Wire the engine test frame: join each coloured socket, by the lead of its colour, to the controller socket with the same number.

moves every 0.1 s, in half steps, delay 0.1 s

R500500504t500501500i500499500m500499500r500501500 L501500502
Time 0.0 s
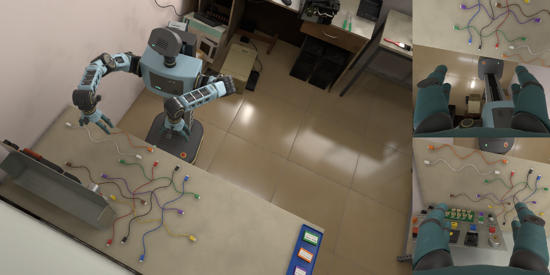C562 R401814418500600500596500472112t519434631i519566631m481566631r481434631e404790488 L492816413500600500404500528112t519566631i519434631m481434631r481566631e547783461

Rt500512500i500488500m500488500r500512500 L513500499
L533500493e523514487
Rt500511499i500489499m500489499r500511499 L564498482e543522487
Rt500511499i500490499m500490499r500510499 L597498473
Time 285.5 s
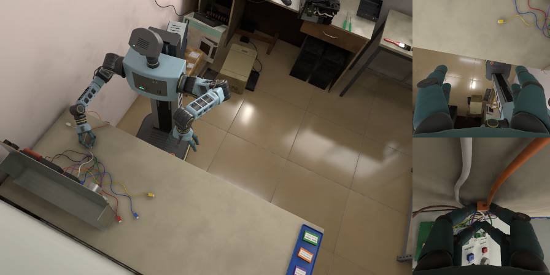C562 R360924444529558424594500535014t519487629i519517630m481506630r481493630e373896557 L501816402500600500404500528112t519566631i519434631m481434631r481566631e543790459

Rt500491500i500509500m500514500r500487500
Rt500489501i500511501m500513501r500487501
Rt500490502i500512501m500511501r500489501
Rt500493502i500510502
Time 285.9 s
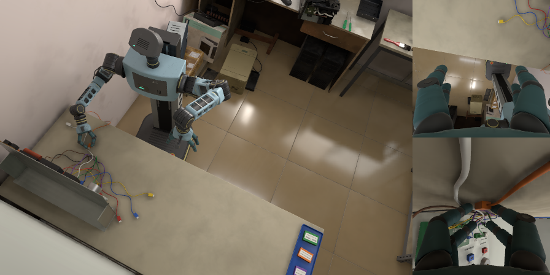C562 R360924444529558424594500535031t519477630i519524630m481518631r481482631e373896557 L501816402500600500404500528112t519566631i519434631m481434631r481566631e543790459

Rt500499501i500501501
Rt500505499i500490498m500489497r500510497
Rt500515495i500476492m500476491r500523491
Rt500522491i500465485m500467483r500533483
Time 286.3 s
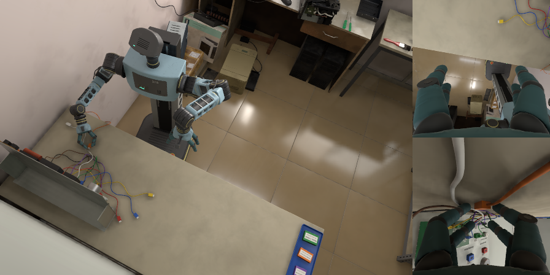C562 R361924444529558424594500535031t519477630i519524630m481516630r481484630e373896557 L501816402500600500404500528112t519566631i519434631m481434631r481566631e543790459

Rt500516494i500476490m500478489r500522489
R499494503t500507499i500490498m500492498r500508498
R499478507t500501501i500500501m500501502r500499502
R499458510t500495502i500508503m500509504r500491504
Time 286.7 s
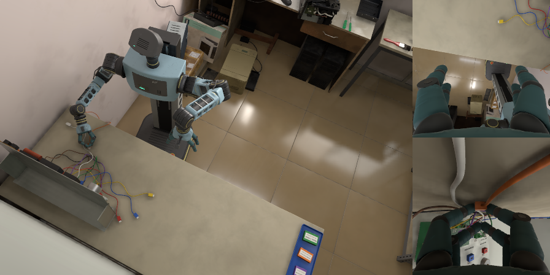C562 R360924444529558424594500535014t519484629i519513628m481506627r481494627e373896557 L501816402500600500404500528112t519566631i519434631m481434631r481566631e543790459

R497432515506500503500
R495414519512498505500t500498501i500504501m500505502r500495502e466482501
R493416520515498506500t500497501i500504501m500511502r500489502
R494430517515500506500m500510501
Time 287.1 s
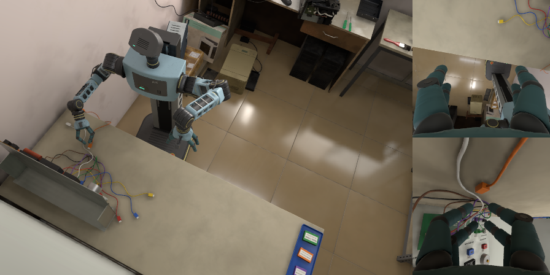C562 R360913447528562426594500535024t519480630i519520630m481513630r481487630e370893559 L501816402500600500404500528112t519566631i519434631m481434631r481566631e543790459

R497456511
R498478505505500502500
hold
hold
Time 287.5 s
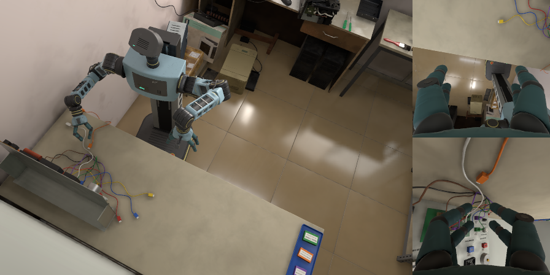C562 R359906448526566430594500535029t519477631i519522631m481522631r481478631e365891558 L501816402500600500404500528112t519566631i519434631m481434631r481566631e543790459

R501500502
hold
R503500501497504499500
R503502501497514499500
R506506499495526498500
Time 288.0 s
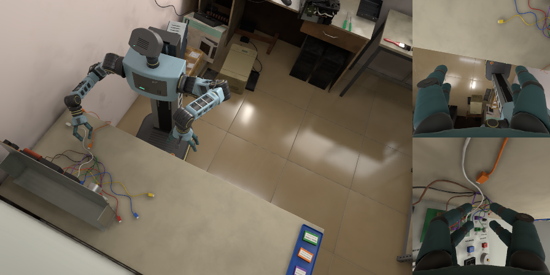C562 R359906448526566429594500534029t519477631i519522631m481523631r481478631e365891558 L501816402500600500404500528112t519566631i519434631m481434631r481566631e543790459

R510510497493542499500
R510514494490552499500
R512514493488560500500e602538506
R512520493488562500500
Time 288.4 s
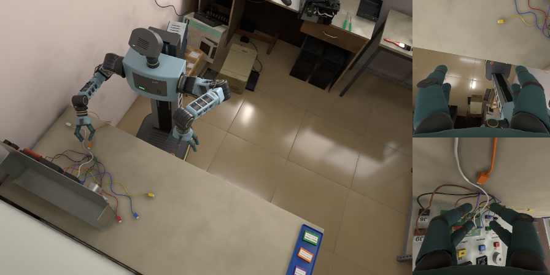C562 R360908447508563423599500511029t519477631i519522631m481523631r481478631e373894560 L501816402500600500404500528112t519566631i519434631m481434631r481566631e543790459

R513532495488562500500
R510548497491550500500
R507566501494530501500
R502570499t500505500i500496500m500495500r500506500
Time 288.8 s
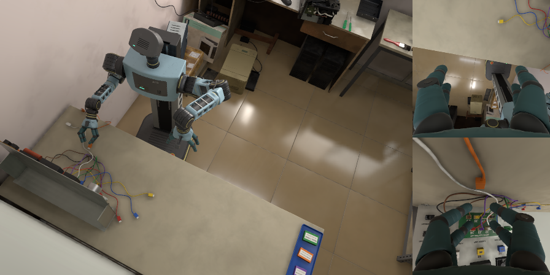C562 R361914446483558420598499478029t519477631i519522631m481523631r481478631e393900560 L502816402500600500404500528112t519566631i519434631m481434631r481566631e543790459

R498564497e523502496
R497544495500502500500t500505500i500496500m500495500r500506500e512504493
Rt500505500i500496500m500495500r500506500e508504493
Rt500505500i500496500m500495500r500506500
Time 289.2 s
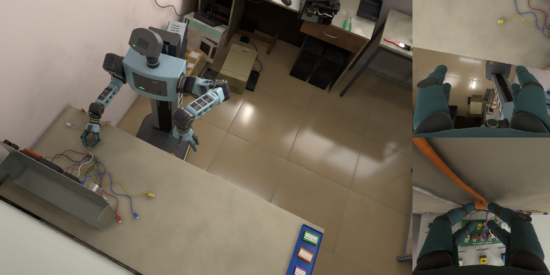C562 R361924445480557420597500475020t518483631i519518631m481518631r481484631e399900560 L501816402500600500404500528112t519566631i519434631m481434631r481566631e543790459

Rt500505500i500496500m500495500r500506500
Rt501500500i500500501m500495500r500506500
Rt500499500m500495500r500506500
R498500501m500495500r500506500
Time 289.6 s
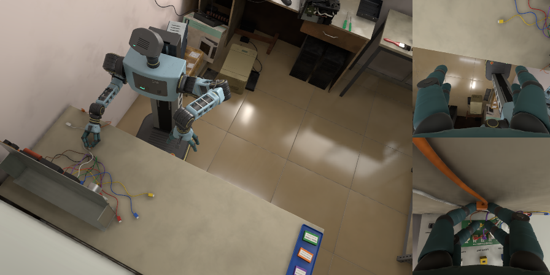C562 R361924445479557420597500475016t518485631i519517631m481512631r481491631e399900560 L502816402500600500404500528112t519566631i519434631m481434631r481566631e543790459

Rm500495500
Rm500495500
Rt500508497i500488495m500490495r500511494
R500498500t500523488i500466480m500469478r500532477
